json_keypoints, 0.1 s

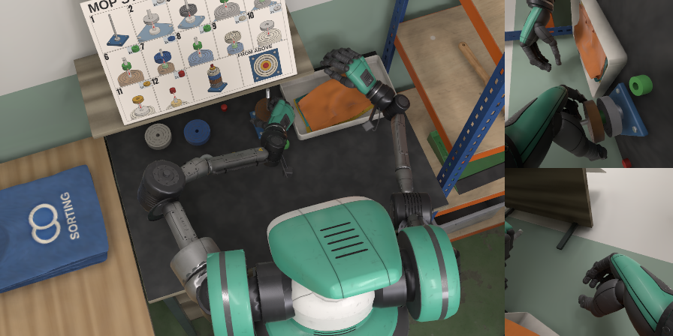R 710 -119 134, 62 71 -34, 27 21 94, 20, tips 15 29 124, 21 64 125, 4 65 125, -12 64 122, -28 67 109. L 626 57 75, 70 43 -57, -53 85 -1, 60, tips 15 4 124, 15 -97 125, 6 -44 74, -10 -39 65, -22 -39 59. Base. Camera -278 143 1709, 41 -1 -91, -12 -99 -4
{"right": {"points": [636.3, -204.5, 174.6, 704.7, -123.3, 115.2, 715.6, -114.8, 152.9], "thumb": [14.9, 29.2, 124.4], "index": [21.2, 64.1, 125.3], "middle": [4.1, 64.6, 125.1], "ring": [-12.2, 64.3, 121.6], "little": [-27.7, 67.2, 109.2]}, "left": {"points": [541.4, 5.2, 142.8, 604.6, 90.6, 74.3, 646.5, 22.8, 74.9], "thumb": [14.7, 4.1, 124.3], "index": [14.6, -97.4, 125.2], "middle": [6.4, -43.9, 73.9], "ring": [-10.2, -39.1, 64.8], "little": [-21.7, -38.7, 59.4]}, "base": [0.0, 0.0, 0.000]}

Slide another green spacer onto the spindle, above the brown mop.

{"right": {"points": [636.4, -204.3, 174.5, 704.9, -123.1, 115.1, 715.8, -114.6, 152.9], "thumb": [14.9, 29.1, 124.8], "index": [21.3, 64.3, 125.3], "middle": [4.1, 64.7, 125.1], "ring": [-12.2, 64.5, 121.7], "little": [-27.7, 67.1, 109.2]}, "left": {"points": [524.9, -4.6, 145.5, 588.1, 80.8, 77.0, 630.0, 13.1, 77.6], "thumb": [15.1, 3.3, 124.4], "index": [14.7, -97.6, 125.1], "middle": [6.4, -43.7, 73.5], "ring": [-10.2, -40.1, 65.7], "little": [-21.5, -39.2, 59.2]}, "base": [-0.1, -0.3, 0.000]}
